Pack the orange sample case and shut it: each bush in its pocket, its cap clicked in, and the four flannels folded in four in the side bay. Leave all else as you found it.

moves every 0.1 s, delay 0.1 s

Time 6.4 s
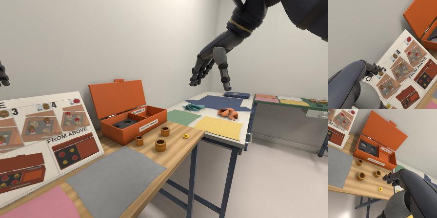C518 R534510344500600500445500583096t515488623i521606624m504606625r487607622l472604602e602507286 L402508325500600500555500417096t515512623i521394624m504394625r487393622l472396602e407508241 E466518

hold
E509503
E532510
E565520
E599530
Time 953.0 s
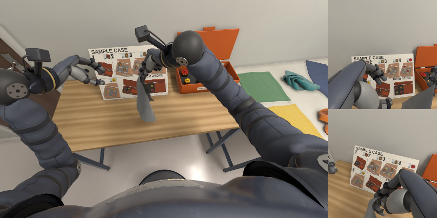C558 R483583341447585492486500599000t515543624i525548625m506548625r490543556l478542551e572596312 L446578334559575529527516405036t515479625i524427625m506427625r490460566l478461559e418619263 E492558

hold
hold
hold
hold
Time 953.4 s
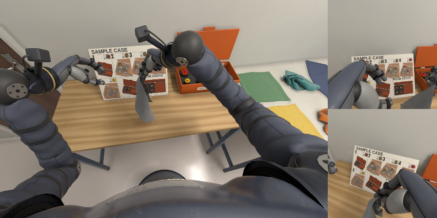C558 R483583341447585492486500599000t515543624i525548625m506548625r490543556l478542551e572596312 L446578334559575529527516405036t515479625i524427625m506427625r490460566l478461559e418619263 E492558

hold
hold
hold
hold
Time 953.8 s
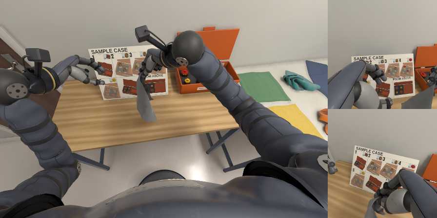C558 R483583341447585492486500599000t515543624i525548625m506548625r490543556l478542551e572596312 L446578334559575529527516405036t515479625i524427625m506427625r490460566l478461559e418619263 E492558

hold
hold
hold
hold
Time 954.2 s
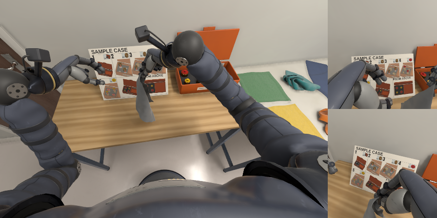C558 R483583341447585492486500599000t515543624i525548625m506548625r490543556l478542551e572596312 L446578334559575529527516405036t515479625i524427625m506427625r490460566l478461559e418619263 E492558

hold
hold
hold
hold
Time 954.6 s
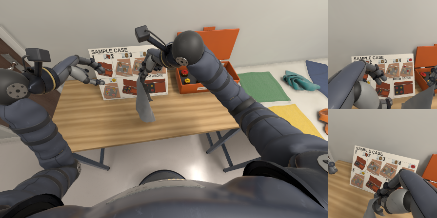C558 R483583341447585492486500599000t515543624i525548625m506548625r490543556l478542551e572596312 L446578334559575529527516405036t515479625i524427625m506427625r490460566l478461559e418619263 E492558

hold
hold
hold
hold
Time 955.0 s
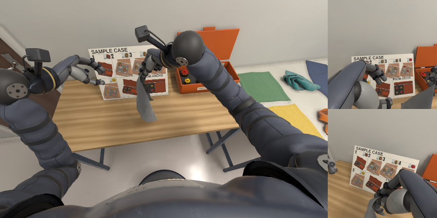C558 R483583341447585492486500599000t515543624i525548625m506548625r490543556l478542551e572596312 L446578334559575529527516405036t515479625i524427625m506427625r490460566l478461559e418619263 E492558

hold
hold
hold
hold
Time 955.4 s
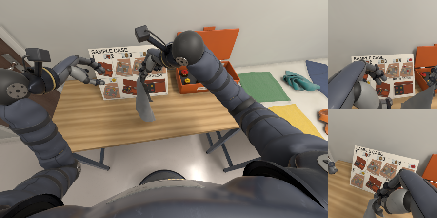C558 R483583341447585492486500599000t515543624i525548625m506548625r490543556l478542551e572596312 L446578334559575529527516405036t515479625i524427625m506427625r490460566l478461559e418619263 E492558

hold
hold
hold
hold
